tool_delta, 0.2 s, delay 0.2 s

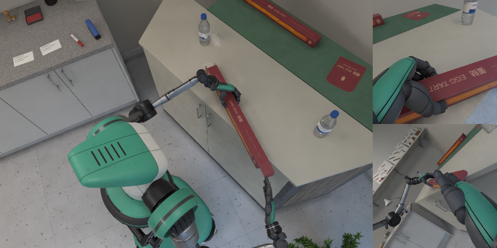R 168 1330 263, -83 -6 55, 55 -4 83, 30, tips 57 103 74, 27 143 97, 5 153 102, -17 144 98, -40 123 86. L 114 1368 749, 21 84 -49, -94 4 -33, 50, tips 16 -12 124, 21 -77 125, 5 -76 125, -12 -75 122, -27 -88 109. Base. Camera 1413, -8 90 42, 100 9 0

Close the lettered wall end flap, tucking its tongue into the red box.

R482529496500503499500t499500500i500500500m500500501r500501499l500500499 L495501507499500500485t493482497i500510499m500506499r500502500l500499500 B500500500
